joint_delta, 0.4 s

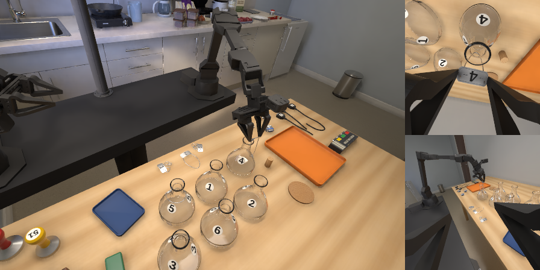R joints 51 -54 152 66 13 107, 206 -223 294, 44 87 -23, 90 -43 8, 66. L joints 30 21 80 -12 56 27, 545 232 174, 42 -5 -91, 13 99 1, 44. Camera 761 -245 591, -52 54 -67, 66 75 9

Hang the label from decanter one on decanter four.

L527417627477448548498
